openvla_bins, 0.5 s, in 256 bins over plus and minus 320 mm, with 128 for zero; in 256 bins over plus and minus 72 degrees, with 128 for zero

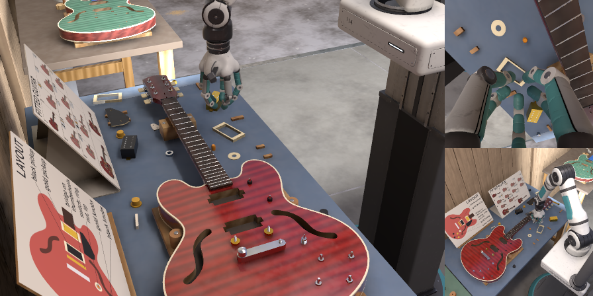R -5 -130 1390, 3 83 56, -44 -49 75, 27, tips 0 -22 147, 21 -6 146, 12 18 146, -13 17 146, -21 -7 146. Base. Camera 802, -3 -83 -56

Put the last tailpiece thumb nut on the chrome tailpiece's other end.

124 97 173 127 106 113 45 128 128 128 128 128 128 128 128 128 128 128 128 128 128 128 128 128 128
